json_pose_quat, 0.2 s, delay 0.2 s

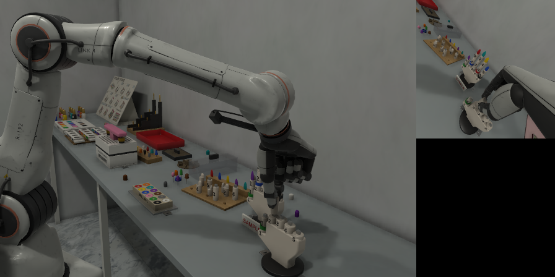R 415 -435 162, 3 0 -100, 100 -1 3, 2, tips 21 50 176, 23 83 178, 10 64 89, -15 61 79, -31 60 72. Base. Camera -328 -705 508, 82 50 -26, 53 -85 2
{"arm": {"position": [0.415, -0.435, 0.162], "rotation": [0.011, 0.709, 0.705, 0.012], "gripper": 0.002, "thumb": [0.021, 0.050, 0.176], "index": [0.023, 0.083, 0.178], "middle": [0.010, 0.064, 0.089], "ring": [-0.015, 0.061, 0.079], "little": [-0.031, 0.060, 0.072]}, "base": [0.000, 0.000, 0.000]}

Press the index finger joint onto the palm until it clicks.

{"arm": {"position": [0.415, -0.435, 0.158], "gripper": 0.000, "thumb": [0.024, 0.069, 0.170], "index": [0.026, 0.066, 0.171], "middle": [0.009, 0.064, 0.089], "ring": [-0.014, 0.060, 0.080]}}
